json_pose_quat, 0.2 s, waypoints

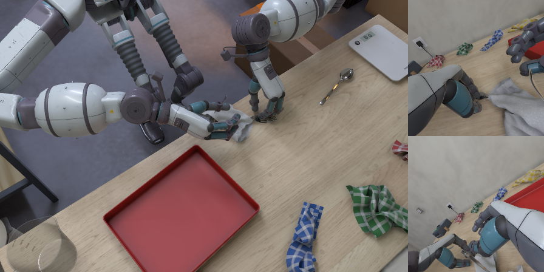R 661 -93 966, 9 94 -32, 100 -10 0, 26, tips 21 35 153, 30 81 154, 6 81 155. L 661 36 874, 4 -16 -99, -98 -18 -1, 12, tips 21 -41 154, 29 -73 155, 6 -74 155. Base. Camera 1069 -467 1790, -41 29 -87, 58 82 0
{"right": {"position": [0.661, -0.093, 0.966], "rotation": [0.392, -0.602, -0.546, -0.431], "gripper": 0.026, "thumb": [0.021, 0.035, 0.153], "index": [0.030, 0.081, 0.154], "middle": [0.006, 0.081, 0.155]}, "left": {"position": [0.661, 0.036, 0.874], "rotation": [0.049, 0.765, -0.638, 0.065], "gripper": 0.012, "thumb": [0.021, -0.041, 0.154], "index": [0.029, -0.073, 0.155], "middle": [0.006, -0.074, 0.155]}, "base": [0.000, 0.000, 0.000]}

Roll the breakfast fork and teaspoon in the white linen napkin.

{"right": {"position": [0.662, -0.093, 0.966], "index": [0.030, 0.081, 0.155], "middle": [0.006, 0.082, 0.155]}, "left": {"position": [0.661, 0.036, 0.872], "rotation": [0.050, 0.766, -0.638, 0.063], "thumb": [0.021, -0.042, 0.154], "index": [0.030, -0.074, 0.155]}}
